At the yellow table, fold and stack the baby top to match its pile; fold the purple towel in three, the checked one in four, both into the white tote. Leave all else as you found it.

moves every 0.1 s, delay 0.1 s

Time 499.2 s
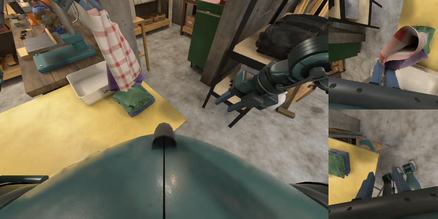C554 R550579311470593522587536467042e631542260 L453531360543583536433556451008e395538298 E500554

hold
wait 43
L499500500501500501500
L500500500503499502500
L500500500505497504500
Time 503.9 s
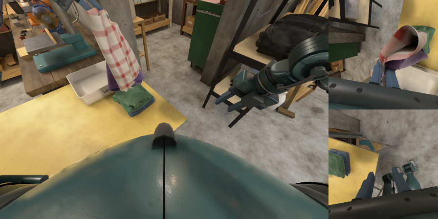C554 R550579311470593522587536467042e631542260 L452531360543583536433556451008e394538298 E500554

L500500500506495505500
L500500500506495506500
L500500500507495506500
L500499500507495506500
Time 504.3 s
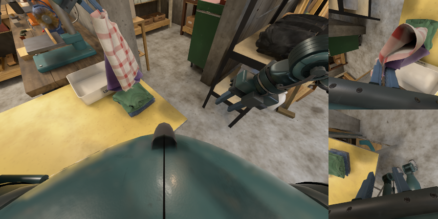C554 R550579311470593522587536467042e631542260 L452531361532582547432554451008e393537297 E500554

L500499499507495506500
L501499499507495506500
L500500500506494506500
L500500500506494506500
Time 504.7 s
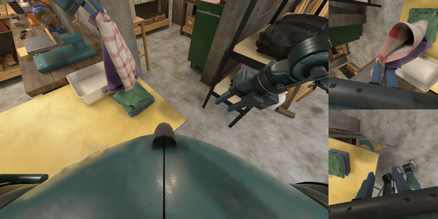C554 R550579311470593522587536467042e631542260 L453531360520579557431553451008e393536297 E500554

L500500500507495506500
L500499500507495506500
L500499500507495506500
L501499500506495506500
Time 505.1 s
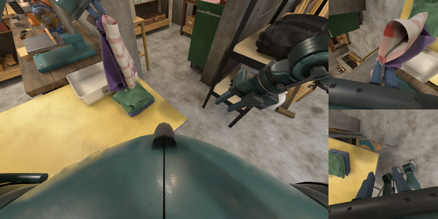C554 R550579311470593522587536467042e631542260 L452531360509575565431552450008e393536297 E500554

L501499499506495506500
L500499499507495506500
L500499499507495506500
L500499499505496504500
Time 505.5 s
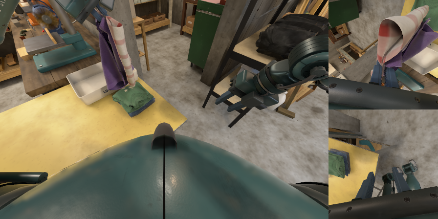C554 R550579311470593522587536467042e631542260 L452531360497569573430551449008e394535298 E500554

L500500500503497503500
L500500500502499502500
hold
hold
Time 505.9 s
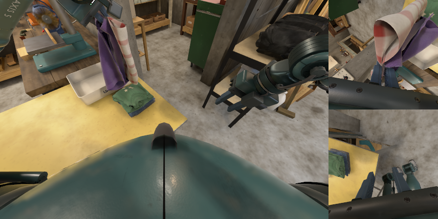C554 R550579311470593522587536467042e631542260 L453531360491564576430550449008e395534298 E500554

hold
hold
hold
hold
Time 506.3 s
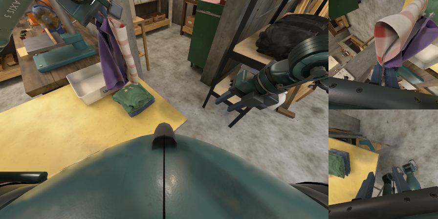C554 R550579311470593522587536467042e631542260 L453531360491564576430550449008e395534298 E500554

hold
L500499500
hold
hold
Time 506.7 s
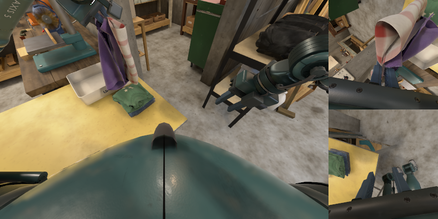C554 R550579311470593522587536467042e631542260 L452531360491564576430550449008e395534298 E500554

hold
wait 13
L499500500
L497500498 B501500498
L493500495500499500500 B502499494
